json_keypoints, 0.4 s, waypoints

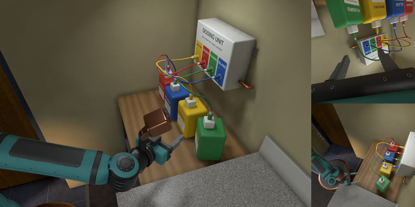R 648 -189 1101, 94 31 -12, -31 95 0, 70. Camera 340 -596 1630, 41 67 -61, 84 -53 -2
{"arm": {"points": [534.6, -226.1, 1115.9, 661.8, -232.4, 1101.4, 633.9, -146.5, 1101.3]}}

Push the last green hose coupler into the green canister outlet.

{"done": true}
